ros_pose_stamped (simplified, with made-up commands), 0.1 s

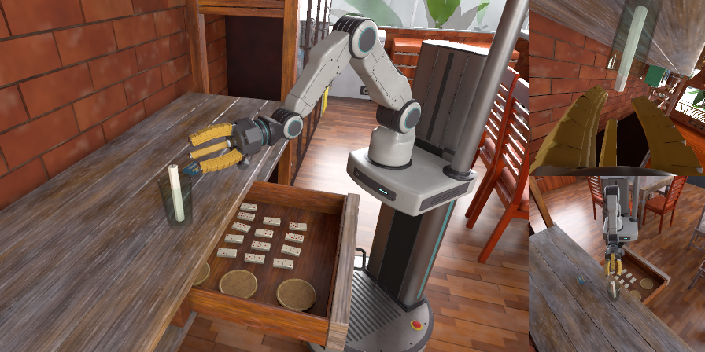R 733 43 299, 99 6 -9, -10 86 -51, 45. Camera 926 692 646, -42 -75 -51, -87 49 1
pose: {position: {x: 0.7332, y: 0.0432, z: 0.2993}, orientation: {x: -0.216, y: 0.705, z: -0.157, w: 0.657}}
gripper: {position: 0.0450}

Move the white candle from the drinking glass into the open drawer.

pose: {position: {x: 0.7375, y: 0.0427, z: 0.2981}, orientation: {x: -0.217, y: 0.705, z: -0.157, w: 0.657}}
gripper: {position: 0.0438}
